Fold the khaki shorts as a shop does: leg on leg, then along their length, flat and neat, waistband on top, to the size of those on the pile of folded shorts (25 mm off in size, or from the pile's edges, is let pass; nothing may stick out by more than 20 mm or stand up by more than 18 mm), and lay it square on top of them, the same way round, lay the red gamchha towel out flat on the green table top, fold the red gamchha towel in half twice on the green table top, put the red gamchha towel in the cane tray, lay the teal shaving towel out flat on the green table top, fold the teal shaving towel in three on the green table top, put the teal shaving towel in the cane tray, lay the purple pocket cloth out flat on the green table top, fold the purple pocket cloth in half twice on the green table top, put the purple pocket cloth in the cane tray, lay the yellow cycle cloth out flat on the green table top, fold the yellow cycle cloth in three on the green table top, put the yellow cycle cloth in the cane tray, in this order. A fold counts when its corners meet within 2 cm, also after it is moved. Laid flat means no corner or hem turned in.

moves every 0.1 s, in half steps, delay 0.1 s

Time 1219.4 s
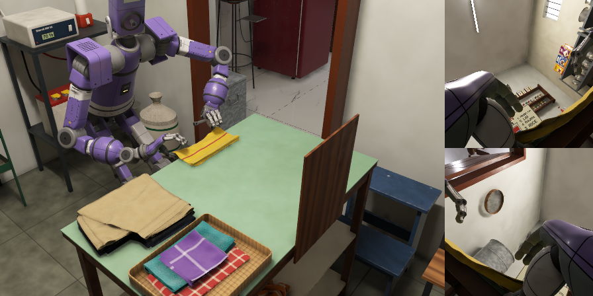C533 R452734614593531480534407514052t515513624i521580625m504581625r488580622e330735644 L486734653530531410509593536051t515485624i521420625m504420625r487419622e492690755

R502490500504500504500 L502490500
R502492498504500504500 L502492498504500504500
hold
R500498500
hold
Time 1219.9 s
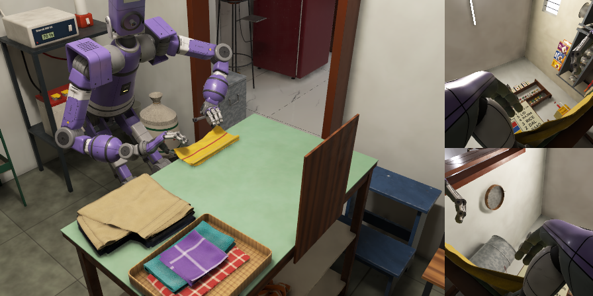C533 R452732614592535481537408510052t515513624i521580625m504581625r488580622e330734642 L486732653529535411506592539052t515486624i521420625m504420625r487419622e492688757

hold
R500500500500500502500t500502500m500499500r500499500 Lm500501500r500501500
R500498498502500504500t500507500i500495500m500495500r500495500 L502498500502500504500t500495500i500505500m500505500r500505500e504490500
R500496496506500508500 L502496500506500508500
R500496496509500510500i500495500m500495500r500494500 L502496500509500510500i500505500m500505500r500505500
R500496496509500510500t500504500i500495500m500495500r500495500 L504498502509500512500t500496500i500505500m500505500r500505500
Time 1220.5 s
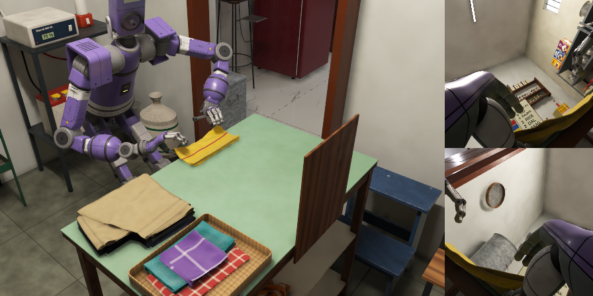C533 R452732614590539482541409507042t515519624i521576625m504576625r488576622e328733639 L486732653528539412503591541044t515482624i521424625m504424625r488423622e493686758

R500496496509500510500i500498500m500499500r500495500 L504496500509500512500
R502496496509500510500t501514497i500492499m500496499r500495500 L504496500509500510500t500497500
R504498496509500510500t499500500i500499500m500499500r500499500 L504496498509500510500t500497500r500505500
R506498496509500510500t500510498i500494499m500495499r500496500 L506498496509500510500t501489498i500506499m500504499r500506500
R508498496509500510500t499495501i500502500m500499500r500502500 L508498494509500510500t500500501i500501500m500501500r500501500
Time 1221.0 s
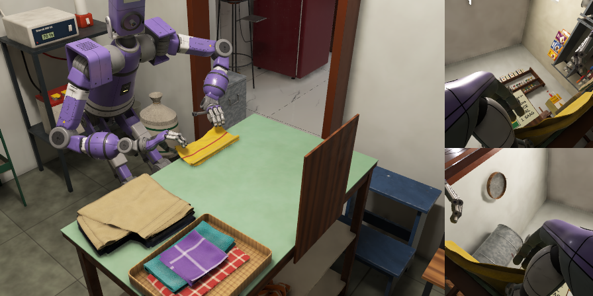C533 R452732613587548486548413501030t515526623i521570625m504572625r488570622e327729632 L487731653524548416495587548035t515478624i521428625m504428625r488430622e493683760

R508498494509500510500 L510498493509500510500t500493499i500505499m500503499r500504500
R508498494509500510500t500494501i500503501 L508500494509500510500t499504501i500497500m500498500r500496500
R508498494509500510500 L508500494509500510500
R508500494509500510500 L508500494509500510500i500497501
R506502494509500510500 L506500494509500510500i500499501
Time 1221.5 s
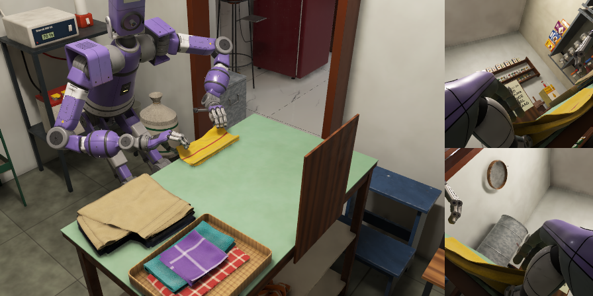C533 R454732611582556490556417494033t515523624i521571625m504571625r488572622e328725624 L489732651520556420488583555032t515476624i521429625m504429625r488429622e493681761

hold
hold
R500500500500500502500
hold
hold
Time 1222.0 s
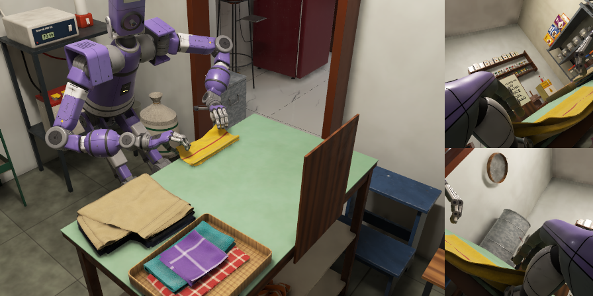C533 R455732611580560491559420491033t515523624i521571626m504571625r488572622e328724621 L489732650518559422485580558034t515477624i521429626m504429625r488428622e493680761

hold
Rt500503501i500497500m500498501r500496500 L502502500502500502500t500497500i500504500m500502501r500503500
R500502500t500505501i500494500m500496501r500494500 Lt500495500i500506500m500504501r500506500
R500504498t500505500 L502502502i500506500m500504500
R498504498502500502500t500506500i500494500m500494500r500494500 L502502502t500496500i500506500m500506500r500506500
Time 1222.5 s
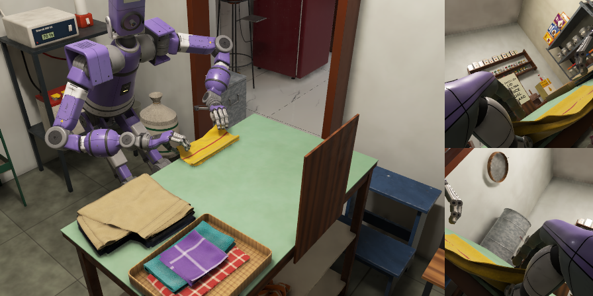C533 R455732611580560491559420491026t515526625i521567626m504568626r488567622e328724622 L490732651517560422484580558026t515473624i521434626m504432626r488433622e493680761

Rt500506500i500494500m500494500r500494500 L502504502500500502500t500496500i500506500m500506500r500506500
R498502500t500505500i500494500m500494500r500494500 L500504502t500496500i500506500m500505500r500506500
R500504500t500506500i500494500m500494500r500494499 L500504502t500496500i500506500m500506500r500506500
R498506500t500506500i500494500m500494500r500494499 L500504502t500496500i500506500m500506500r500506500
Rt500506500i500494500m500494500r500494500 L500504502t500496500i500507500m500506500r500506500
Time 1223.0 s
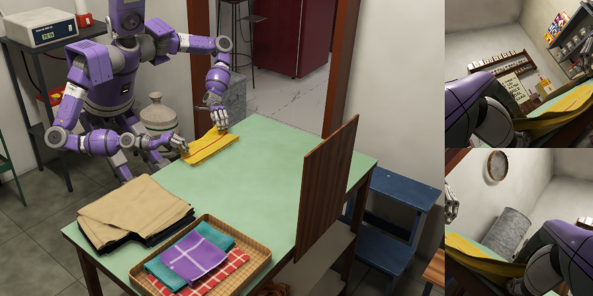C533 R454733611579561492560421490009t515535625i521558626m504559626r488558621e328724621 L490733651517561422483580558012t515468624i521443626m504440626r487442622e493680761

R496504498t500506499i500494499m500494499 L498504502t500496500i500507499m500506499r500506500
Rt500506499i500493499m500494499r500495500 L500504504t500496500i500507499m500506500r500506500
R496504500t500506499i500494499m500494499r500494500 L500504504t500495500i500506499m500505500r500506499
R498504500 L500504504t500495500i500505499m500505500r500506499
R498504500t500502499i500493498m500494499r500495500 L498504502t500493500m500506500
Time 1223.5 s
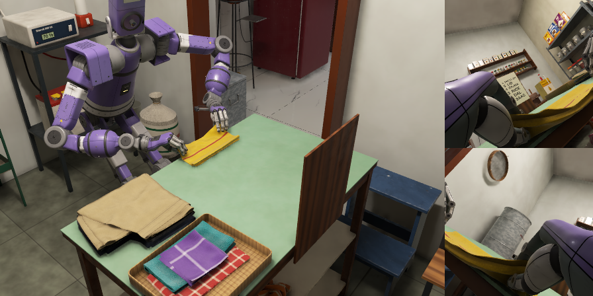C533 R453734611579561492560420490001t515537626i522553626m504552626r488550622e327724622 L490734652517560422484580558002t515465625i521449626m504448626r487451622e493681761

R496504500t500510497i499494498m500497498 L498504502t500491497i499505498m500503498
Rt502524491i498487495m500494496 L498502502t502476491i498514494m500507496
Rt504537483i497481491m501491494 L500502502t504464483i497521490m501511493
Rt504540480i497478489m501489494 Lt505459480i498523488m501513493
hold
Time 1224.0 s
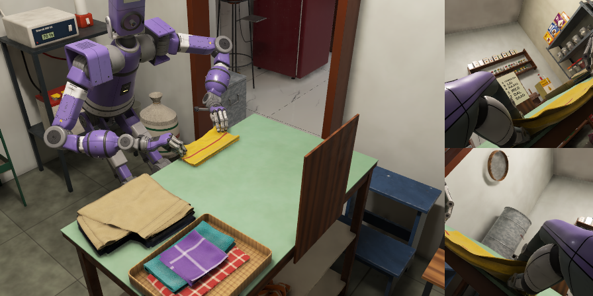C533 R453735611579561492560420490000t516537625i522552626m504552626r488547622e327724623 L490735652517561422483580558000t515464625i521450625m504449626r487453621e493681762

Ri497478489 Li497523488
hold
R500498500 L500496500502500500500e504488498
R500488500502500504500m501488494 L502486500504500502500e502484502
R502474498506500506500 L504474498504500506500
R506458494509498510500 L508460496507500510500
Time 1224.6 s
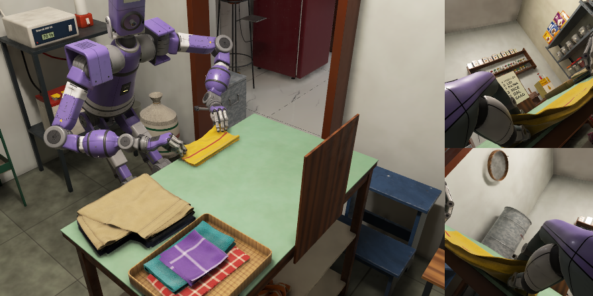C533 R453733611578562493561422489000t516538625i522553626m504553626r488547622e327722620 L490733652516562423483578560000t515464625i522449626m504448626r487453621e493678762

R510450491509498510500 L512452491509500510500
R511448489507500510500 L513448489509500510500
R513452489506500508500e517454447 L513450487506500508500
R515452485506500508500e521452449 L517450485506500508500
R519452483506500506500e523452453 L519450483506500506500
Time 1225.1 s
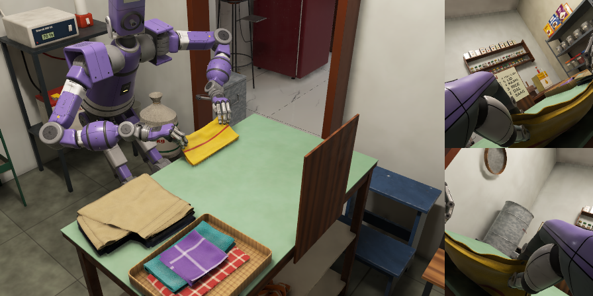C533 R456721608573568497567427485000t516538625i522552626m504553626r488547622e330710606 L493721650511568428477573565000t515464625i522450626m504448626r487453621e493671766

R521452481506500506500e526454458 L521450481506500506500
R521454481504500506500 L521456483504500506500
R521452481504500506500 L521452481504500506500
R519454483504500506500 L519454483504500506500
R521452483504500506500 L519452483504500506500
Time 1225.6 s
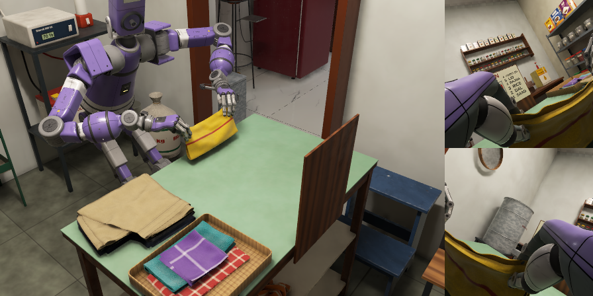C533 R461709604570572501571432481000t516538625i522552626m504553626r488547622e337699596 L498709645507572431473568568000t515464625i522450626m504448626r487453621e494664764

R521452483504500506500 L521454483504500504500
R521454481504500504500 L523454483504500504500
R521454481504500504500 L521454481504500504500
R521454481504500504500 L521454481502500504500
R521454483502500504500 L521454481502500504500
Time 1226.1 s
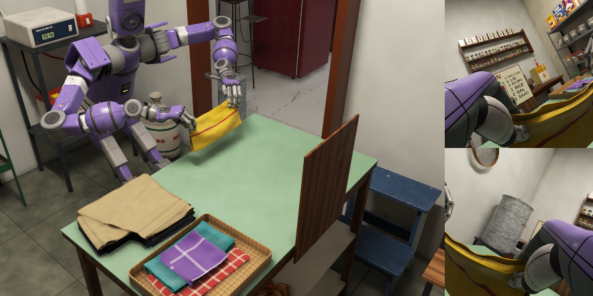C533 R466697599566575504574436478000t515538625i522552626m504553626r488547622e344690591 L503697641504575434470564571000t515464625i522450626m504448626r487453621e494654760

R521456483502500504500 L521456483504500504500
R521456483504500504500 L521458483504500504500
R515466483 L517466485
R511476489502500502500 L511478489502498502500
L506488494
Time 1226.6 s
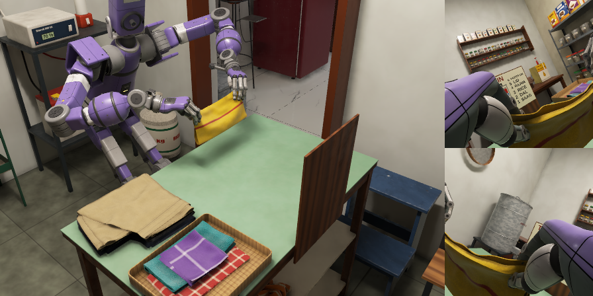C533 R471687595564577506575439476000t515538625i522552626m504553626r488547622e350684588 L508687636502576436468562572000t515464625i522450626m504448626r487453621e494644756

hold
hold
hold
hold
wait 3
B501498500
